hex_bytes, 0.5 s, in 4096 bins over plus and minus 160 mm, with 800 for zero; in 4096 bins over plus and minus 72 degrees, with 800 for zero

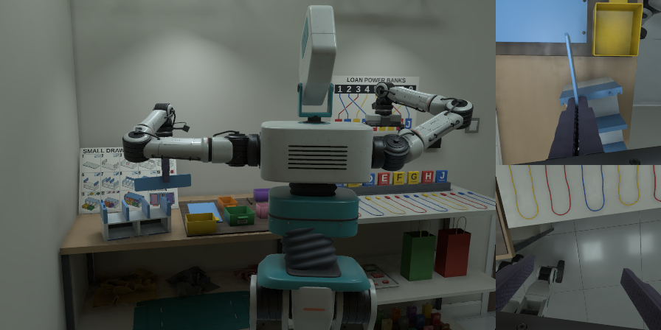R 528 278 1675, 0 100 0, 100 0 -6, 128. L -312 364 1610, 1 100 0, 38 -1 -93, 3. Base. Camera 1416, 0 19 98, 100 -1 0

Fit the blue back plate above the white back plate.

8008008008008008000003436FF8718098017C8FFF800800800
